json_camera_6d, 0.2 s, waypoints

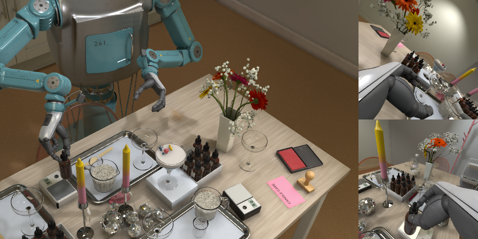R -363 112 1435, 34 87 37, -58 50 -64, 7, tips 17 32 124, 16 63 125, 7 44 63. L -123 -64 1698, -47 68 -57, -87 -48 14, 62, tips 15 -8 124, 21 -85 125, 4 -85 125. Camera 1987, 9 -74 -67
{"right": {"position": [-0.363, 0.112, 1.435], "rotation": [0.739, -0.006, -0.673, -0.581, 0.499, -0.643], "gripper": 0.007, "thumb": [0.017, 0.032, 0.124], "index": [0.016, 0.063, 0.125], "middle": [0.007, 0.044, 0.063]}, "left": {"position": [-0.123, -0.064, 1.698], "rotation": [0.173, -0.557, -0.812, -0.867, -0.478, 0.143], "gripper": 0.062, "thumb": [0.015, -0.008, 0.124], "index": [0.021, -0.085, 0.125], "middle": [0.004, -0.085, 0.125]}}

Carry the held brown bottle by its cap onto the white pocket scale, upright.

{"right": {"position": [-0.376, 0.139, 1.430], "rotation": [0.734, -0.006, -0.680, -0.589, 0.492, -0.641], "gripper": 0.000, "thumb": [0.018, 0.049, 0.118], "index": [0.018, 0.046, 0.119], "middle": [0.007, 0.045, 0.063]}, "left": {"position": [-0.123, -0.063, 1.698], "rotation": [0.170, -0.556, -0.813, -0.868, -0.476, 0.144], "gripper": 0.062, "thumb": [0.015, -0.008, 0.124], "index": [0.021, -0.086, 0.125], "middle": [0.004, -0.086, 0.125]}}
